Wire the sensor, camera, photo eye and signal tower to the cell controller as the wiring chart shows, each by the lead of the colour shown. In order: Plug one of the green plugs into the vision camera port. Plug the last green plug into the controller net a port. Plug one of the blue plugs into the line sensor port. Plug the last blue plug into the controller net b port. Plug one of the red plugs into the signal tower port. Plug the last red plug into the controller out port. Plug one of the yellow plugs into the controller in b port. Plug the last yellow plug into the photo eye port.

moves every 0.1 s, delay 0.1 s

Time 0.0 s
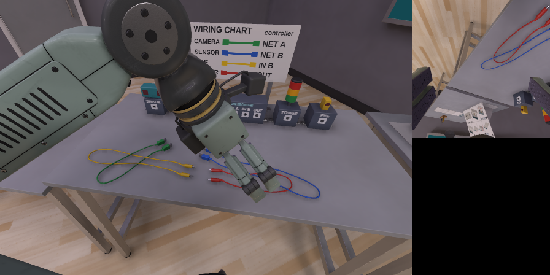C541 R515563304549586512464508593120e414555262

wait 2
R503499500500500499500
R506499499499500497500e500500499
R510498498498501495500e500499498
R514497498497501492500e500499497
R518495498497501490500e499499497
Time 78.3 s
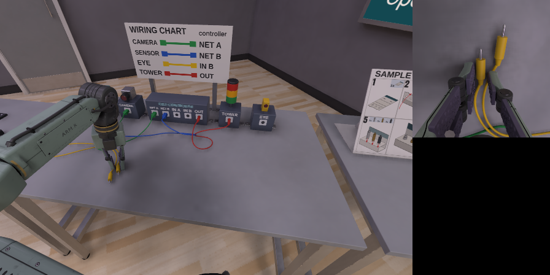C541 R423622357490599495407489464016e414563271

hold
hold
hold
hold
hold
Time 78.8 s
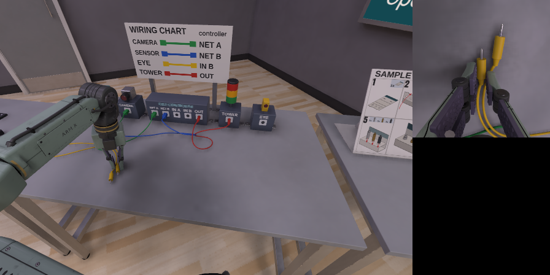C541 R423622357490599495407489464011e414563271

hold
R500489502503496501500
R501477504507491502500
R501470507513484504500
R503472510519477504500e499486481
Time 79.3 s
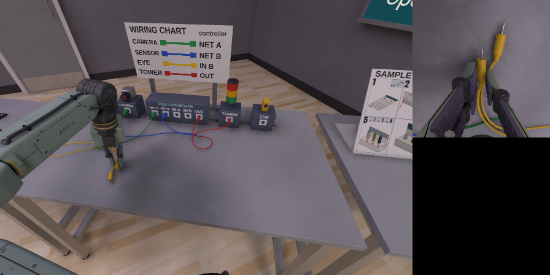C541 R423618358489599499410489458011e414561270

R510476515522473501500e499489482
R519481518523471498500
R526486520521470495500
R529490520519470492500
R530494520515470489500e502499510
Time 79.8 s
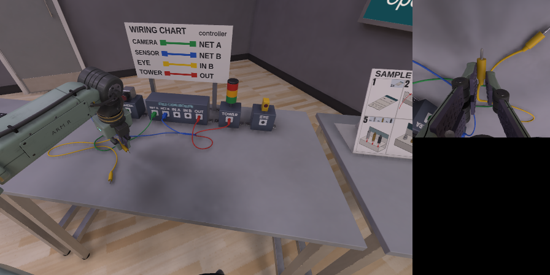C541 R430606366481594528441512420011e414557263

R532496520512470487500e504499517
R533497519509470485500e506499522
R534497518508469484500e506502523
R533497519507469484500e507500523
R532499519507470484500e509500525
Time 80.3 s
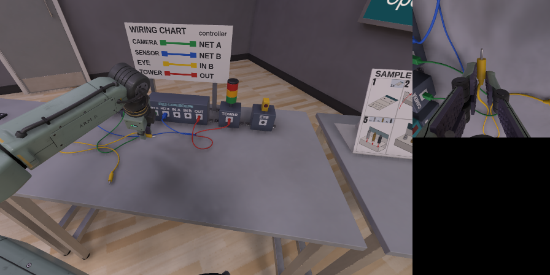C541 R447603376485591538497538407011e416557272

R532501520506470484500
R531501521505470484500
R530502522502469485500
R529504523498468485500e521499538
R528507525494467487500e527498542
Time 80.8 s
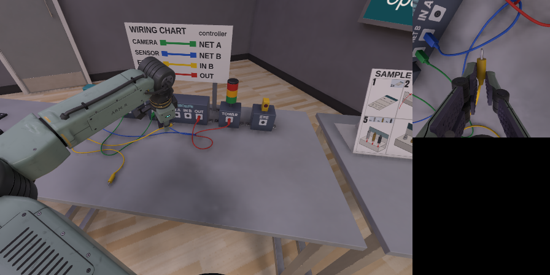C541 R464604387489592538556537426011e422558287

R525509526491467489500e534499547
R521512527488466492500e541502550
R516513525486469495500e545504547
R512513523488474498500e544506541
R507512520491481500500e537507531
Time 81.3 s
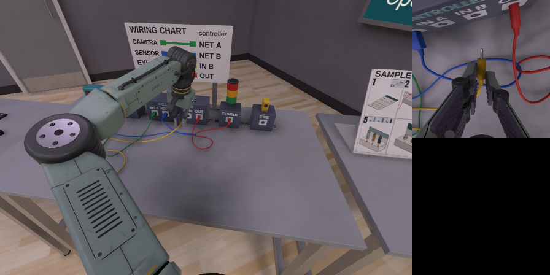C541 R476609400490599513594514468011e442559312

R502507512496490501500
hold
hold
hold
R500500500
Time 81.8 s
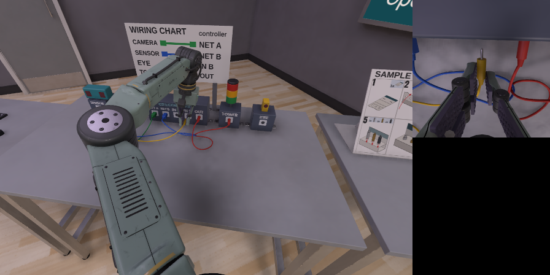C541 R478612406488599503598512485011e452561320

R501500501
R501501506500499500500
R501502510499498500500
R501502511
R502501510
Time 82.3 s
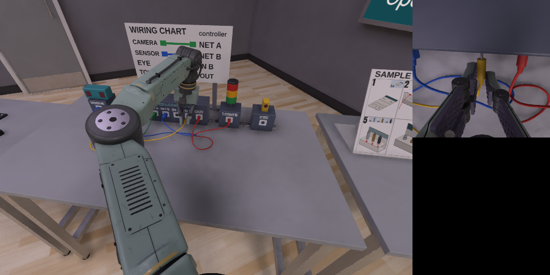C541 R478613408488599502598512486011e454561322

R502500510501500500500
R502500512
R502500513
R502500512
hold
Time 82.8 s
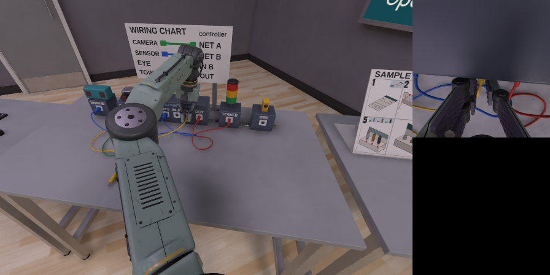C541 R479613413488599501598512486011e461563326

hold
R500501503
R500501499
R500500498
hold
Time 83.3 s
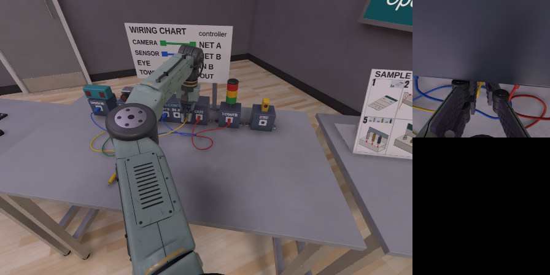C541 R479613413488599503598512486011e461563326

R500500499
hold
R500500499500500500516
hold
hold
hold
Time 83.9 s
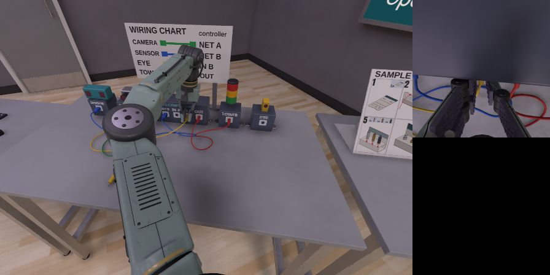C541 R479613413488599503598512486015e460563325

hold
hold
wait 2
R500489495502505499500
R500478489505510499500e477485483
R496474483510519500500e461482470
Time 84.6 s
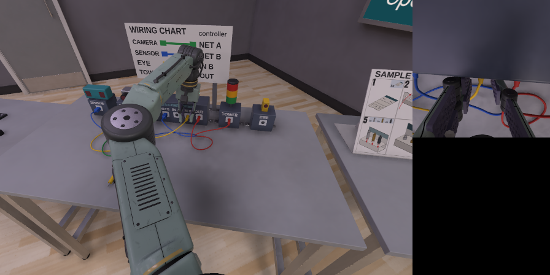C541 R479612412489599504598512484027e458562324

R494478478514527502500e451486460
R486483474515532505500e447492452
R478486470514534508500e450494448
R473490469510534511500e458498450
R473493470506533513500e467500455
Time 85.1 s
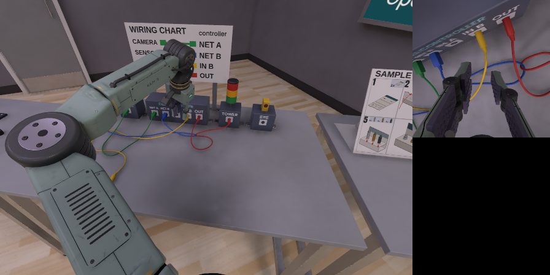C541 R473600400491594532579527445027e434555303

R472494471501533515500e475499461
R472494472497532515500e482497467
R470495471494531516500e486496469
R470495471493531517500e488497470
R471495471493531516500e490496471
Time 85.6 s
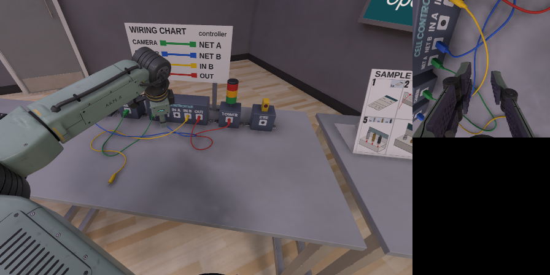C541 R458597385488591540525542413027e421554282

R471495472493531516500
R471496472492531516500
R471497472491531515500
R470497472489531514500e495498475
R470498471486531512500e497496479
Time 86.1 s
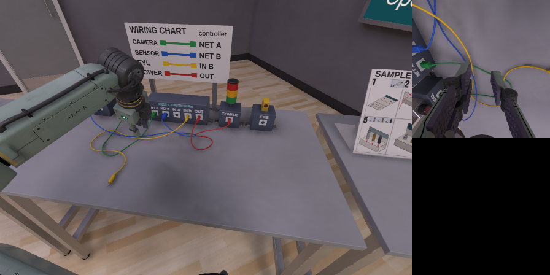C541 R443595370484592537462529412027e416554266

R471500471482532509500e498499487
R471502470479533505500e499500493
R473504472478532501500e499503499
R475507475479529498500e499505503
R481513481483524496500e498509505
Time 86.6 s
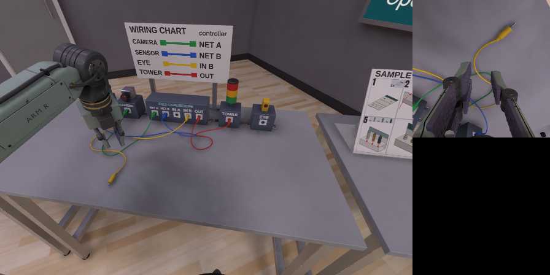C541 R427595354488598515416498446027e414554259

R487516486487518495500e498509505
R493511493493510497500
hold
R500500500
hold
